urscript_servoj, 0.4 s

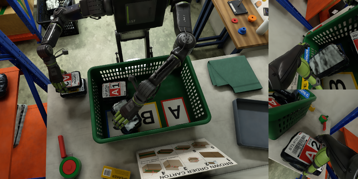R joints -45 45 52 113 77 -65 -15, 280 -505 117, -1 12 -99, 100 2 -1, 96, tips 16 -21 120, 21 112 121, 4 110 124, -12 110 121, -28 100 105. L joints 86 -7 -88 46 91 -54 -18, 582 -158 208, 7 6 -100, -38 92 3, 96, tips 15 35 108, 21 -128 109, 4 -129 110, -12 -129 106, -30 -124 85. Torso joints 456. Base. Camera 835 -171 1087, -40 7 -91, 18 98 -1
servoj([-0.7885, 0.7926, 0.9084, 1.9680, 1.3451, -1.1361, -0.2621]) # right
rq_move(0) # right
set_thumb([0.016, -0.021, 0.120]) # right
set_index([0.021, 0.112, 0.121]) # right
set_middle([0.004, 0.110, 0.124]) # right
set_ring([-0.012, 0.110, 0.121]) # right
set_little([-0.028, 0.100, 0.105]) # right
servoj([1.5032, -0.1259, -1.5367, 0.8065, 1.5918, -0.9377, -0.3118]) # left
rq_move(0) # left
set_thumb([0.015, 0.035, 0.108]) # left
set_index([0.021, -0.128, 0.109]) # left
set_middle([0.004, -0.129, 0.110]) # left
set_ring([-0.012, -0.129, 0.106]) # left
set_little([-0.030, -0.124, 0.085]) # left
set_torso([0.456])
set_base([0.000, 0.000, 0.0000])

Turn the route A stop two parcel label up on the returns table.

servoj([-0.7809, 0.7780, 0.8742, 1.9579, 1.3232, -1.1097, -0.2662]) # right
set_thumb([0.012, 0.004, 0.125]) # right
set_index([0.021, 0.091, 0.127]) # right
set_middle([0.005, 0.098, 0.126]) # right
set_ring([-0.012, 0.098, 0.124]) # right
servoj([1.5037, -0.1269, -1.5358, 0.8047, 1.5927, -0.9387, -0.3125]) # left
set_middle([0.004, -0.129, 0.109]) # left
